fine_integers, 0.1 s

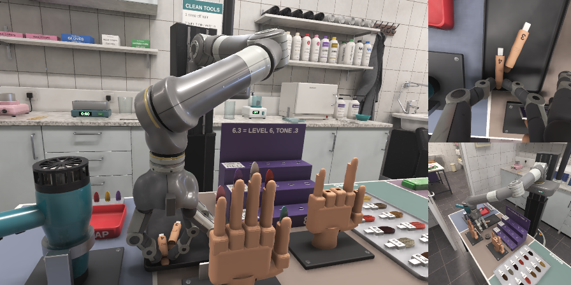R 600 -324 28, -7 1 -100, 17 99 0, 10, tips 0 -20 175, 30 119 162, 0 14 178, -30 119 161. Camera 998 -436 342, -86 45 -22, 45 89 5
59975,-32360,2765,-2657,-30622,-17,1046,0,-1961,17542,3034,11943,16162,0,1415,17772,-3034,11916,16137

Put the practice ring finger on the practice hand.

59983,-32356,2752,-2656,-30609,-79,0,0,-1186,17264,3034,11143,16762,0,241,17296,-3034,11116,16737
